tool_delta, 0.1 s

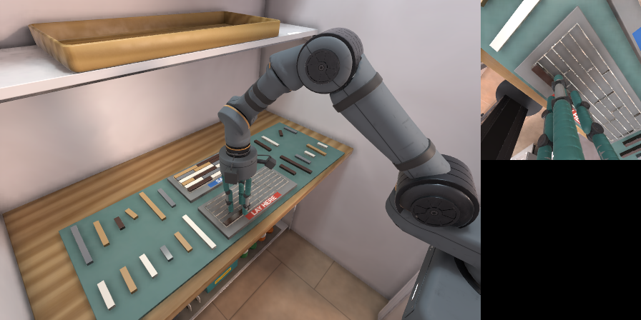R 17 557 495, 5 100 -6, -70 7 71, 35. Camera 612, 2 61 79, 100 -4 0

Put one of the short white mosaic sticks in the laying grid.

R490501496500500504503
